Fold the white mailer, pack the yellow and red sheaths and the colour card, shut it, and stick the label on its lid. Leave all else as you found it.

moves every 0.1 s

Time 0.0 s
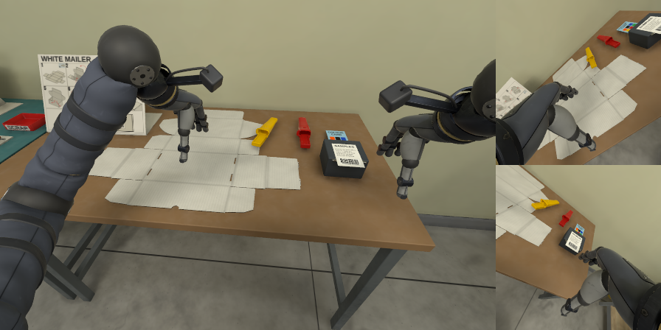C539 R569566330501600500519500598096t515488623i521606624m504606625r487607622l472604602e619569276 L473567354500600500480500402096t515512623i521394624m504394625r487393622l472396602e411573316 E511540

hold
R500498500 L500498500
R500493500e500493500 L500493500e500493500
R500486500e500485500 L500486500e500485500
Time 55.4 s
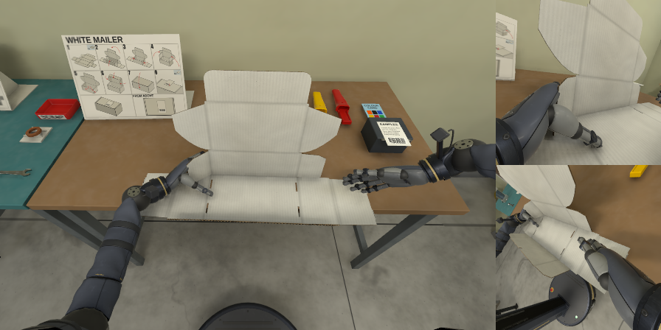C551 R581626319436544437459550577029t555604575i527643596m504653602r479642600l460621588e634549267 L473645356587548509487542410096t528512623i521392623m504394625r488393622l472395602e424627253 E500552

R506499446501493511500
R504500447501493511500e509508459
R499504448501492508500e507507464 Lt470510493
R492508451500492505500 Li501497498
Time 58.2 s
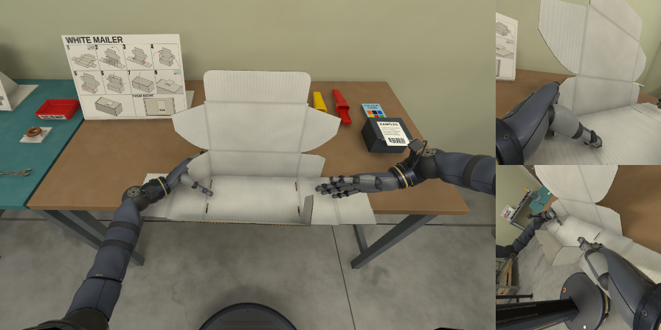C551 R569629318439535429441539570027t555604575i526638603m504653602r483644598l460621587e630558275 L473645356588547509487542410096t528511623i521392623m504394625r488393622l472395602e424627253 E500552

R534502507 Lt468509492
R510501503499501500500
Ri500504495
hold
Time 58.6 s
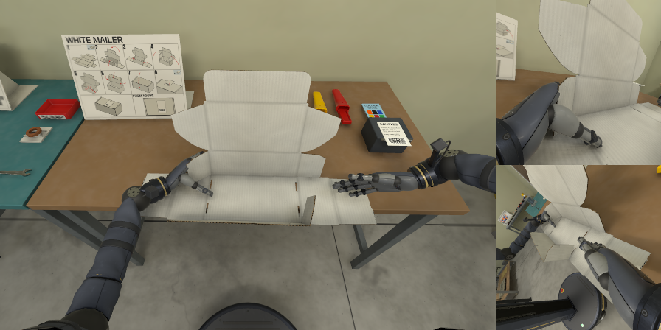C551 R577629320436535431443540572028t555604575i527640601m504653602r483644598l460621587e631558273 L473645356588547509487542410096t528511623i521392623m504394625r488393622l472395602e424627253 E500552

R499501502
Lt469509493
R499502514500502500500
R499503537500506500500 Lt470509493
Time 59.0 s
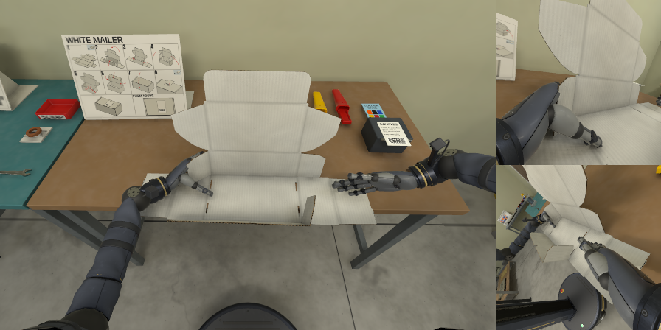C551 R577629322436535432444539573028t555604575i526640601m504653602r483644598l460621587e630559274 L473645356588547509487542410096t528511623i521392623m504394625r488393622l472395602e424627253 E500552

R497503551500509500500e481508530 Lt471510493
R494504553499510500500 Lt472510493
R486505541500508499500
R474506521500504499500
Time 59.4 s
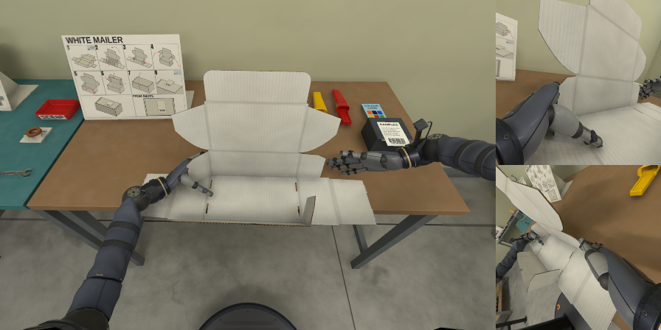C552 R574631342428535441454540579028t555604575i526640601m504653602r483644598l460621587e622563286 L473645356588548509487542410096t529512623i521392623m504394625r488393622l472395602e424627253 E500552

R472504503
R479502490 Lt472510494
R489499480
R494496472
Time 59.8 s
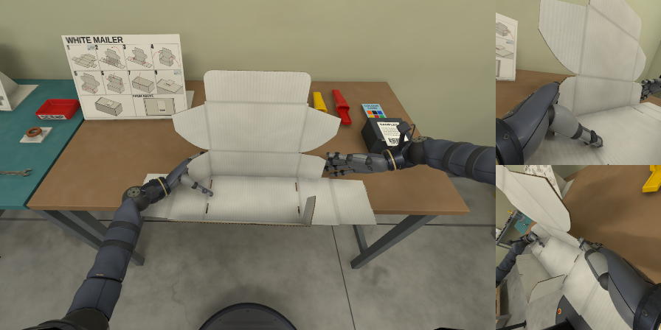C552 R565632339427535441455540580028t555604575i526641600m504653602r483645598l460621587e624562284 L473645356587548509487542410096t529511623i521392623m504394625r488393622l472395602e425627253 E500552

R493495469i501503496 Lt472510494
R487495470i501503495 Lt470510493
R479495474i502503495 Lt469510493
R473496480i502502496
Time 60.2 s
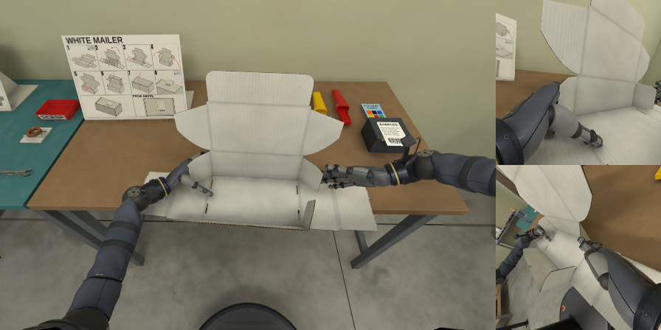C551 R560629326427535442456540580029t555604575i525643598m504653602r483645598l460622587e630558275 L473645356587548509486542410096t529511623i522393624m504394625r488393622l472395602e424627253 E500552

R469498488i503502496 Lt469510493
R466499495500500500500i503501497 Li500496498
R465501502500501500500i503501496 Lt469509493
R466502510500502501500
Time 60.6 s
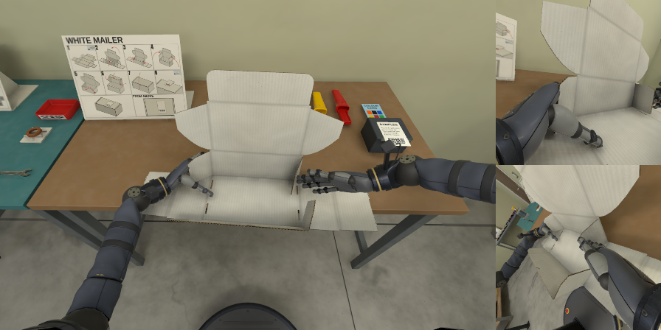C551 R546629323426535443456540581029t555604575i527644597m504653602r483645598l460622587e628558277 L473645356587548509486542410096t529511623i521393624m504394625r488393622l472395602e424627253 E500552

R469503517500502501500i501499498m500499501 Lt468509493
R474505523500502500500i499500500l500503496 Li501496498
R481504521i499501501m501500501
R491502512500501500500i499501501 Li501496498
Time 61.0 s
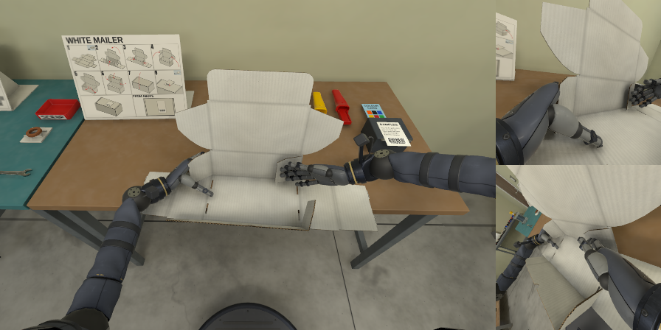C551 R535630331424535444458540582029t555604575i528644595m504651604r483645598l461622586e622561286 L473645356587548509486542410096t529512623i521393623m504394625r488393622l472395602e424627253 E500552

R508501494500499500500i499499502m501501499l499501498 Lt467509493i501496498
R527500475500496500500m501502497
R543499470500494500500
R553499478500492500500m500503497l500503497 Lt466509492
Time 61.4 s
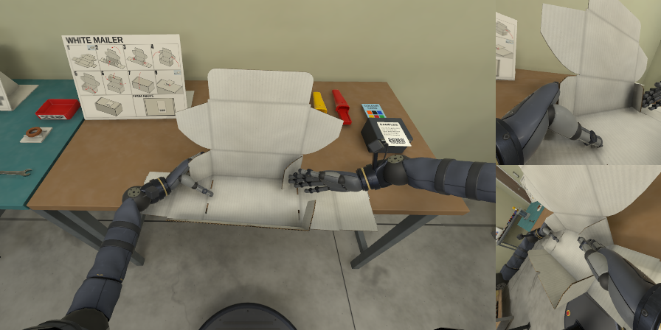C551 R545630323427535441454539580029t555604575i527643597m505653602r483645598l460621587e628559279 L473645356587548509487542410096t529511623i521392623m504394625r488393622l472395602e424627253 E500552

R557499487500490500500m500501500 Lt465508492
R558498494500489500500l500503496e505494493 Lt465509492
R559496495499489500500l500500499 Lt464508491i502497498
R559493494499491500500m499501499l500499501
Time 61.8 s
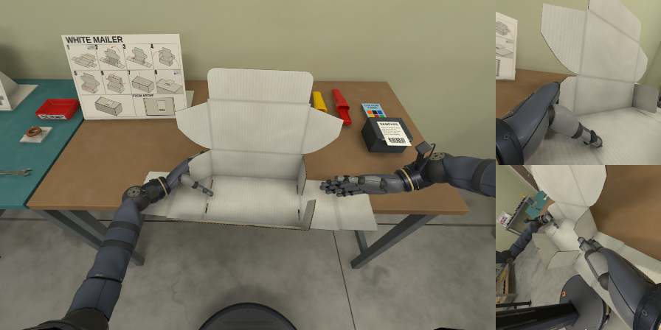C551 R571628317437535431443539572030t555604575i527643597m505654602r483645598l460624584e631556272 L473645356588547509487541410096t528512623i521392623m504394625r488393622l472395602e424627253 E500552

R556491489503494499500 Lt465508492
R552490484509498499500
R541495482518501498500 Lt464508492i502498499
R525506484529503497500 Lt465508492
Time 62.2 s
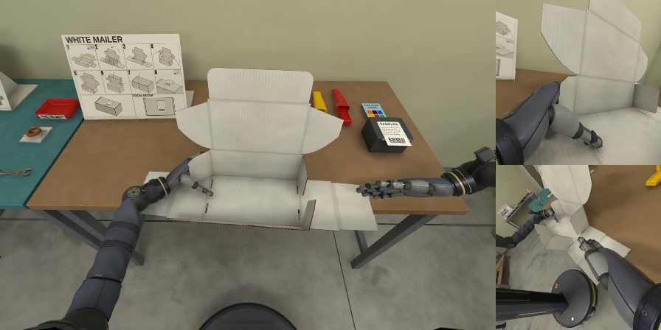C551 R593625310440547435441529576030t555604575i527643597m504655600r483645598l460623585e636554259 L473645356588547509487541410096t528512623i521392623m504394625r488393622l472395602e424627253 E500552

R514514486536503496500 Lt466508492
R510516487538504496500
R508517488537504497500
R507517488536504497500 Lt467508492
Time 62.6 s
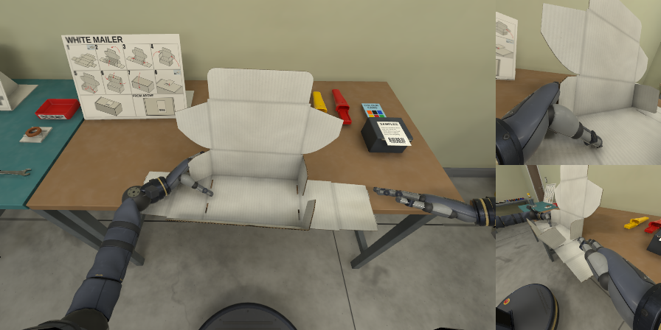C551 R598633305441576474447487584030t555604575i527643597m504655600r483645598l460623585e640552239 L473645356588547509487541410096t528512623i521392623m504394625r488393622l472395602e424627253 E500552

R506517488534504497500
R506517489532504497500
R506517489532503497500
R507517490532503497500 Lt469509493
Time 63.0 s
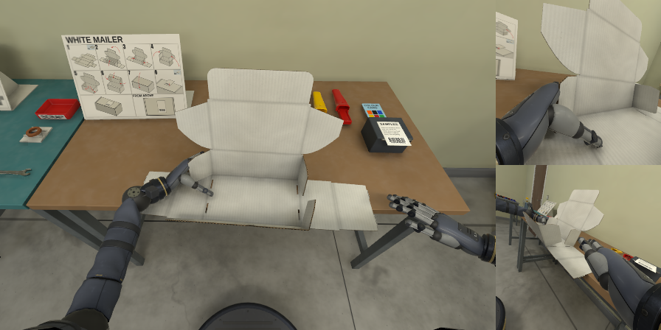C551 R602640301444581518450450570030t555604575i527643597m504655600r483645598l460623585e640551234 L473645356588547509487541410096t528512623i521392623m504394625r488393622l472395602e424627253 E500552

R506518490532504496500
R506516493528504496500 Lt470509493
R503509498515502498500 Lt470510493i501497498
R500503501 Lt471510493
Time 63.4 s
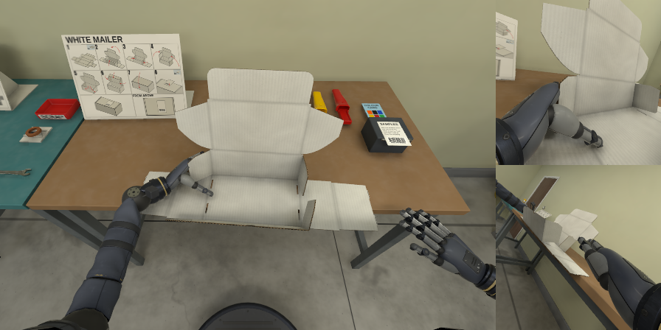C551 R604646298449571549450430550030t555604575i527643597m504655600r483645598l460623585e639556242 L473645356588547509487542410096t529512623i522392623m504394625r488393622l472395602e424627253 E500552

R499501502500500499500 Lt472510494
R499500501 Lt472510494
R499500501500500500500 Lt473510494
hold
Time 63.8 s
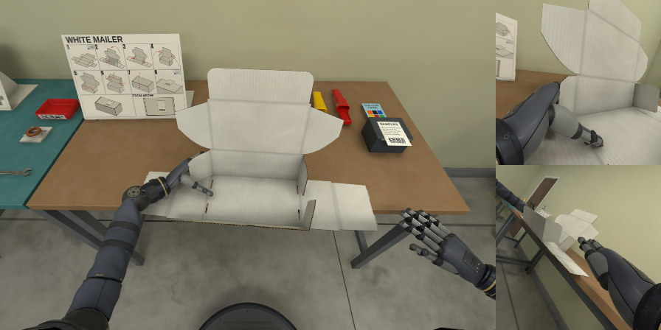C551 R604646299449571550450429549030t555604575i527643597m504655600r483645598l460623585e639556243 L473645356587548509487542410096t530512623i522392623m504394625r488393622l472395602e424627253 E500552

Lt472510494
Rt502499500i500499501 Lt471510494
Rt516486508i499493508m500497503r500499501
Rt523458526i497481518m500482515r501492508l501498503
Rt507429542i495472522m500469521r503483514l505492509
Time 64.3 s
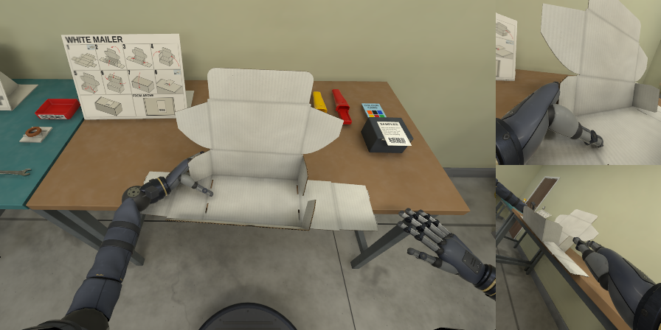C551 R604646298449571550450429549037t570591582i526637604m504650605r483643600l460623585e639556243 L473645356587548509486542410096t530512623i522392623m504394625r488393622l472395602e424627253 E500552

Rt467410544i496471519m500460520r504476517l509486514 Li500497498
Rt445421527m500473511r504472516l510484514 Lt470510493i500497498
Rt449449508i499489505m500483504l507489508 Li500497498
Rt474475498m500492501r501487506l503494504 Lt469509493
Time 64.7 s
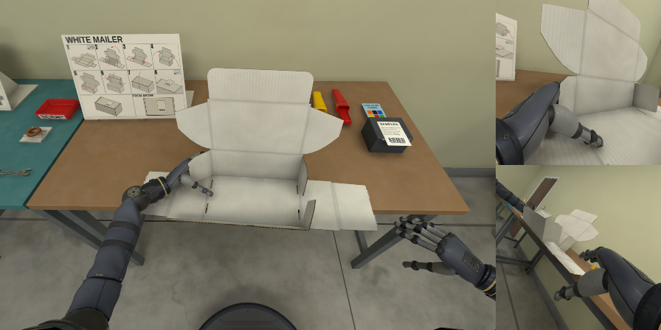C551 R604646299449571550450429549096t528497626i522608623m504612625r487612620l471607601e639556243 L473645356587548509486542410096t530512623i521392623m504394625r488393622l472395602e424627253 E500552

Rt489490497 Lt468509493i501497498
R499499501t494497499m500497500l501499501 Li501497498
R499496501r500499500l501498501e500497498 L500514498i501497498e503496499
R500492502l501499501e500492499 Li501498498e505492500
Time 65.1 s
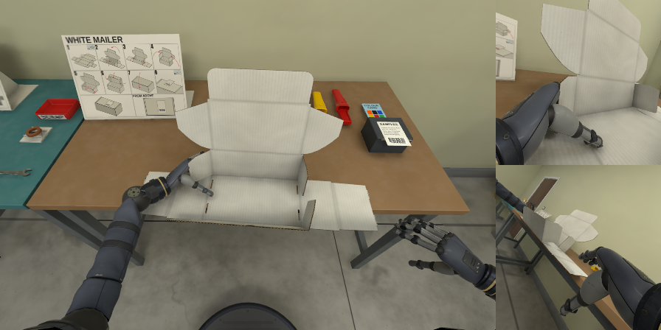C551 R604646299449570550450429549096t516488623i521606624m504606625r487607622l472604602e639556242 L473646356588547509487542410096t529512623i521392623m504394625r488393622l472395602e424627253 E500552

R500489501e500488501 Le509489501
R499486502e500486501 Lt469509493i502498498e511487502
R499484501l500501500e500483500 Le512485503
R499483502e500482500 Le511484504
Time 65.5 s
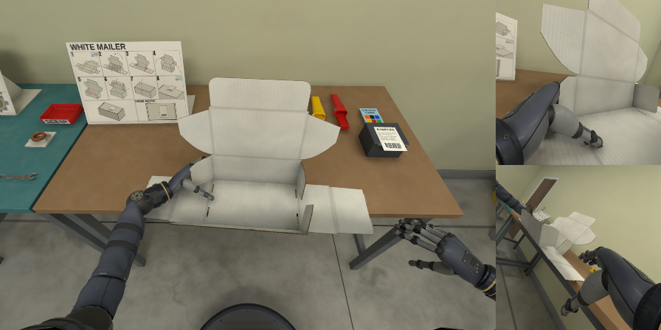C551 R604646298449571550450429549096t515488623i521606624m504606625r487607622l472604603e639556242 L473652356588547509487542410096t529512623i521393624m504394625r488393622l472395602e426627254 E500552

R499482502e500482500 Le511484504
R500484501e500484501 Le510485505
R500487501e500486501 Lt470509493i501497498e509487504
R499491502e500490500 L500513497e508491503
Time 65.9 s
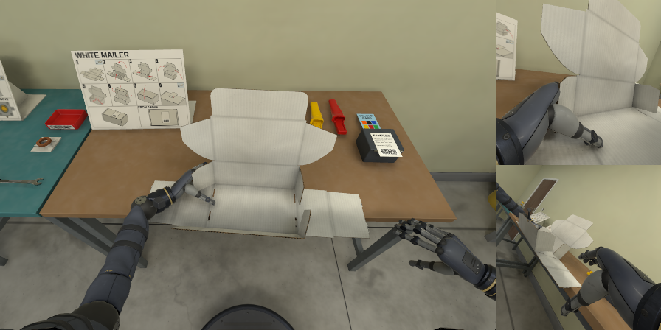C551 R604646299449571550450429549096t515488623i521606624m504606625r487607622l472603603e639556242 L473660357588547509487542410096t529512623i521393624m504394625r488393622l472395602e428628256 E500552

R499495502e500494500 Le506496502
hold
hold
Lt470509494
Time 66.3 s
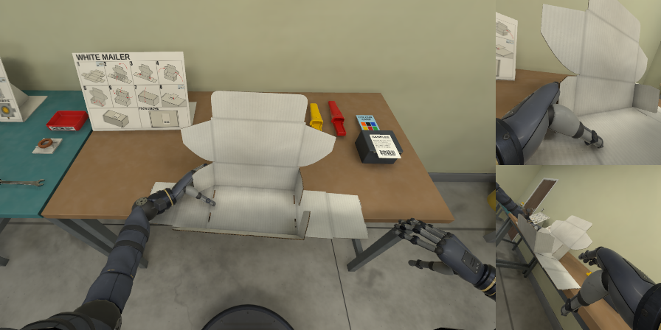C551 R604646299449571550450429549096t515488623i521606624m504606625r487607622l472603603e639556243 L473661357588547509487542410096t530513623i521393624m504394625r488393622l472395602e429628257 E500552

hold
Lt471509494
R501497493 Lt472509494
R503491474500501500500
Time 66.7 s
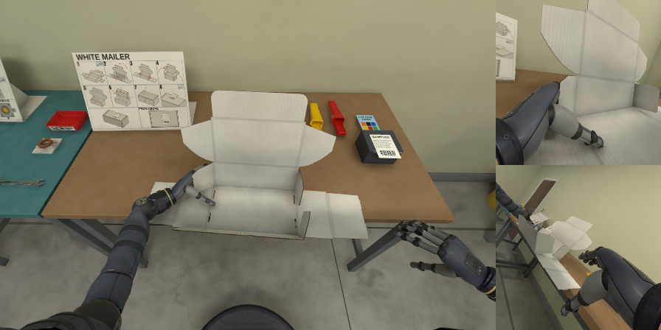C552 R604646297449571550450429549096t515488623i521606624m504606625r487607622l472603603e639556241 L473661356588548509487542410096t530513623i521393624m504394625r488393622l472395602e429628257 E500552

R504487460500502500500 Lt471509494
R504486455500502500500e501480478 Lt470508494e504501500
R505486456500502500500 Lt469509494i501497498
R505486455 L500513497
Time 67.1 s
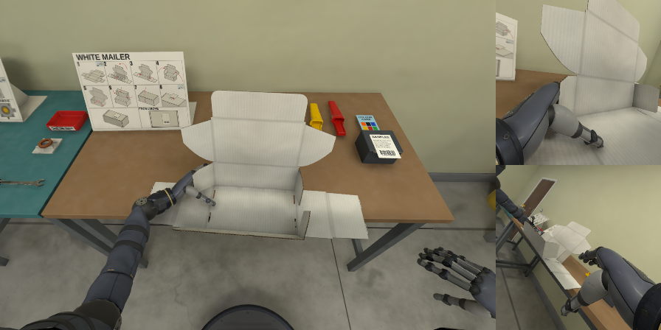C551 R607639276452571552451429551096t515488623i521606624m504606625r487607622l472603603e640548231 L473661357588547509487542410096t530513623i521392623m504394625r488393622l472395602e429628257 E500552

R504488466500501500500
R502494484
R500499497 Lt468508493i501497498
Lt467508493i501497498
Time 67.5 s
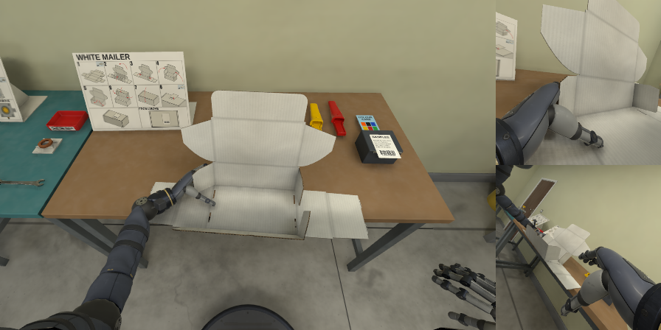C551 R608637269452571552452429551096t515488623i521606624m504606625r487607622l472603603e639544228 L473661357588547509487542410096t530512623i521392623m504394625r488393622l472395602e429627257 E500552

Li501497498
R499502503 Lt466508493
R495515512501500501500 Li501497498
R492531523502500503500 Li501497498
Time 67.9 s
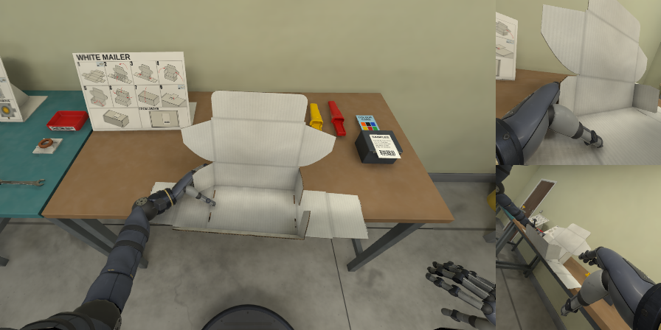C551 R607640271451570553452428551096t515488623i521606624m504606625r487607622l472603603e640547231 L473661357588547509487542410096t529512623i521392623m504394625r488393622l472395602e429628257 E500552

R491539528503500504500
R491540528503500503500e494548529 Lt467508493
R490540527503500502500
R490540526503501503500 Lt468508493
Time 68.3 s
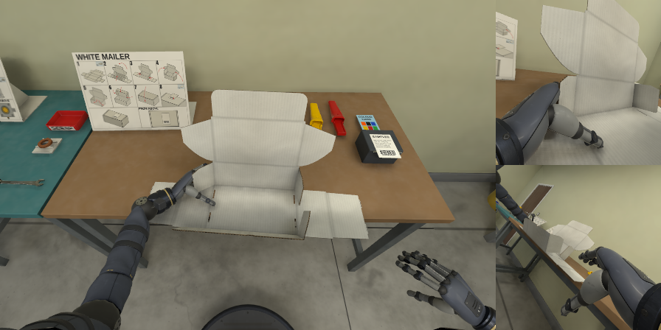C551 R603659284447563556456423546096t515488623i521606624m504606625r487607622l472603603e637568245 L473661357588547509487542410096t529513623i521392623m504394625r488393622l472395602e428628257 E500552

R490539528503501503500
R490540527503501502500
R493540522
R495538516500500500500 Lt469508493
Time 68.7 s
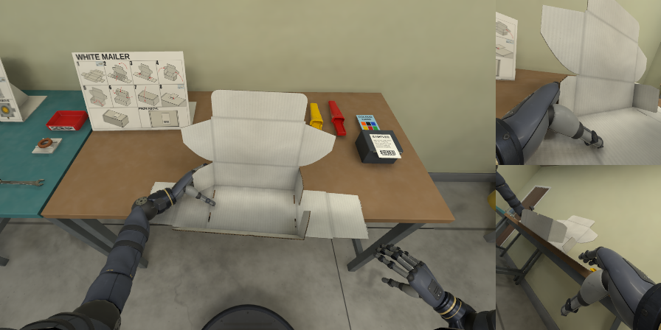C551 R599676294445559559460419543096t515488623i521606624m504606625r487607622l472603603e627590252 L473661356588547509487542410096t529513623i521392623m504394625r488393622l472395602e429628257 E500552

R492530516 Lt469508494
R486521519
R482510524499501498500e491506513
R480499527 Lt470509494i502498499
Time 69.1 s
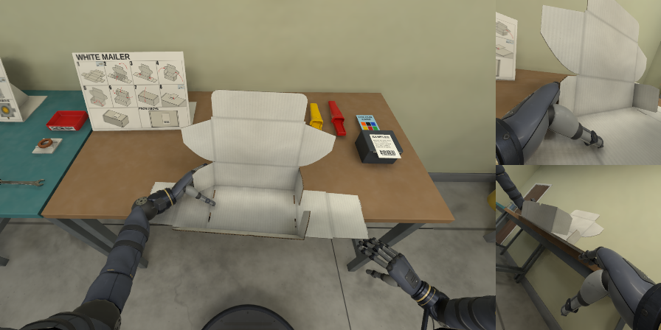C551 R593684303445560559459420544096t515488623i521606624m504606625r487607622l472603603e619600256 L473661357587548509487542410096t530513623i521392623m504394625r488393622l472395602e429628257 E500552

R485481521500500500500
R491464512501500501500
R492455508 Lt470509494i501497498
R489453508500501500500 Lt469508494i501497498
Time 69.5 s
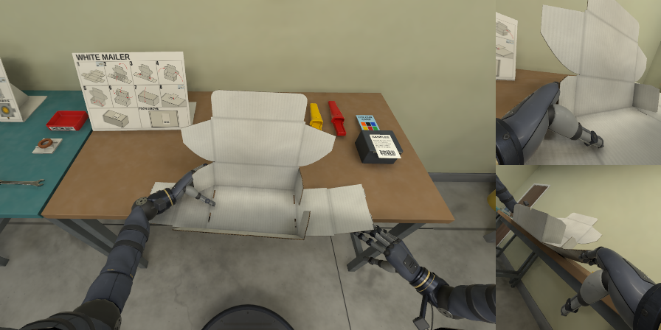C551 R589671308445559559460419543096t515488623i521606624m504606625r487607622l472603603e627586258 L473661357587548509487542410096t530513623i522393623m504394625r488393622l472395602e429627257 E500552

R484454510499504500500 Lt468508494
R478457511499506499500m499501500e517463488
R473459511499507499500e513468487 Lt467508493i501497498
R470462510498507499500e509476488 Lt467508493i501497498
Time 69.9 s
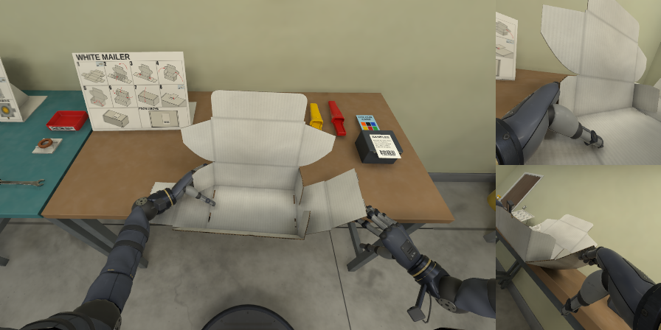C551 R578650312453562563463421549096t515488623i521605625m504607625r487607622l472603603e635570252 L473661357588547509487542410096t530513623i521392623m504394625r488393622l472395602e429628257 E500552

R466467508498508499500 Lt466508493i501497498
R461471507498509499500m501500500
R457475504498509499500i500502499
R456478502498509499500 Li501498499
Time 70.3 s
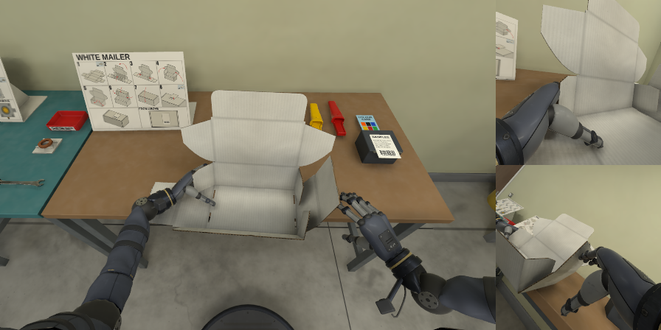C551 R561637315463564567469424556096t515488623i521605624m504607625r487607622l472603603e637566250 L473661357588547509487542410096t529513623i521392623m504394625r488393622l472395602e429628257 E500552

R454483498498509499500i500503499
R455487495498509499500
R471493497498506499500
R490499500499502499500i501500500
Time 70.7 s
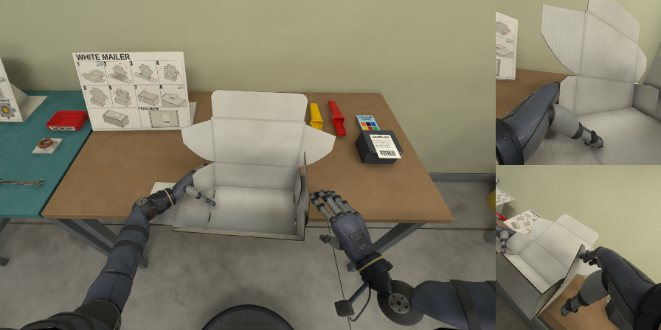C551 R547633313471567568474426562096t515488623i520607624m504607625r487607622l472603603e634575254 L473661357588547509487542410096t529513623i521392623m504394625r488393622l472395602e429628257 E500552

hold
Ri501499500
hold
hold
